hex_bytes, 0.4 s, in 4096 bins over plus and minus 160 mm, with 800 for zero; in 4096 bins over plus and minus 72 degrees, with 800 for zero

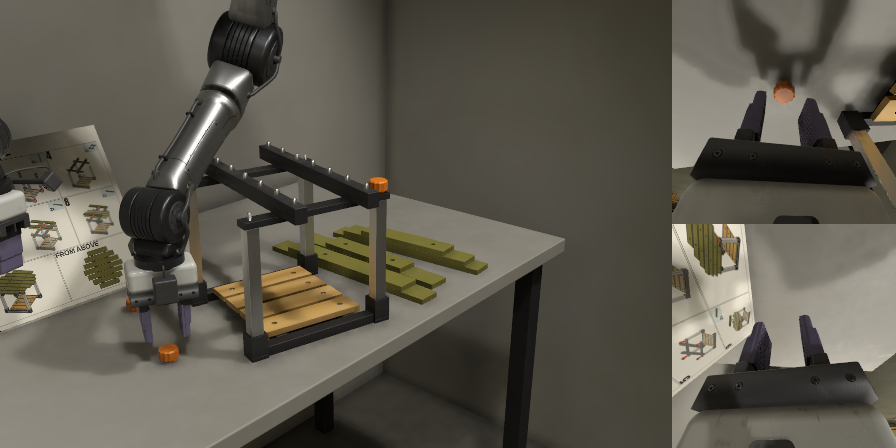R -493 426 1023, -1 100 0, 89 1 -45, 37. L -252 523 994, 0 100 0, 94 0 35, 42. Base. Camera 1317, 0 35 94, 100 1 0

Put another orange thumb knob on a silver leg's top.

80080080080080080099E7F87F99A78008008008D9800800800
